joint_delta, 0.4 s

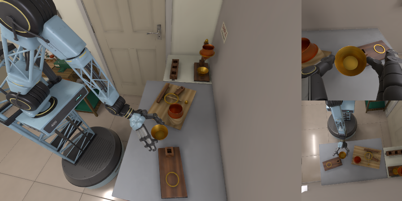R joints -13 36 4 134 20 -45 82, 723 128 141, 82 0 -58, 1 -100 2, 90, tips 0 -61 176, 30 106 172, 0 53 178, -30 96 175. Torso joints 506. Base. Camera 881 -202 846, -30 57 -76, 92 37 -9

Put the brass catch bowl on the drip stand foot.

R482528436410675554453485t500510500i500502499m500486499r500499500 T499
